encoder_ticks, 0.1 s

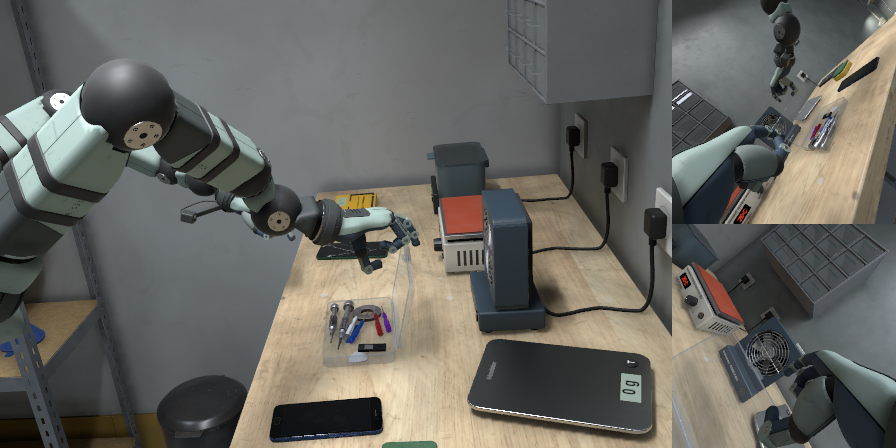R joints 146 38 14 112 35 37 -13, 585 -378 148, 40 -23 -89, 83 -33 46, 31, tips 13 13 91, 12 77 101, 5 37 68, -8 34 61. L joints 111 12 37 80 -25 -14 -65, 570 -81 99, 13 -46 -88, -25 84 -48, 0, tips 27 -65 79, 24 -92 102, 4 -33 54, -8 -32 50. Torso joints 721. Camera -38 -1058 565, 57 74 -36, 76 -64 -11
3707,2476,2209,3327,2447,2473,1903,31,13,13,91,12,77,101,5,37,68,-8,34,61,3316,2180,2464,2961,1760,1887,1306,0,27,-65,79,24,-92,102,4,-33,54,-8,-32,50,721

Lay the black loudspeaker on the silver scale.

3757,2525,2165,3350,2337,2414,1729,24,14,17,91,14,67,91,5,36,63,-8,33,56,3316,2180,2464,2959,1760,1886,1307,0,27,-65,79,24,-92,102,4,-34,54,-8,-32,50,720
